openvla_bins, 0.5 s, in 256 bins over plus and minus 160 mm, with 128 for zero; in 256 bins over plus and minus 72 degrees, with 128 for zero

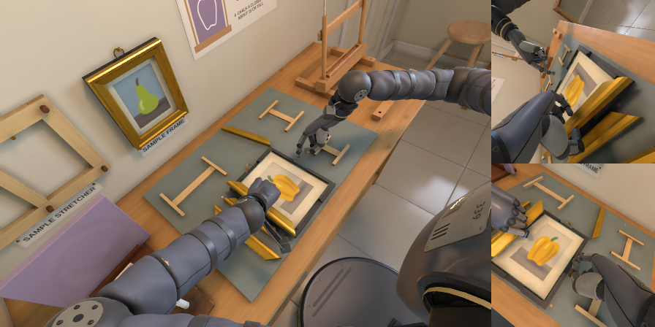R 221 -23 737, 25 86 45, -73 -14 67, 0, tips 33 78 94, 29 110 121, 5 40 64, -10 37 58, -22 38 55. L 43 116 716, -20 34 92, -66 65 -38, 15, tips 18 -24 107, 18 -65 108, 6 -45 64, -10 -42 57, -22 -41 52. Base. Camera 691, -11 -59 -80

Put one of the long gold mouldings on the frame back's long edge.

128 128 128 128 128 128 0 128 128 128 128 128 128 128 128 128 128 128 128 128 128 128 130 131 135 124 135 125 33 128 128 128 128 128 128 128 128 129 128 128 128 128 128 128 128 128 128
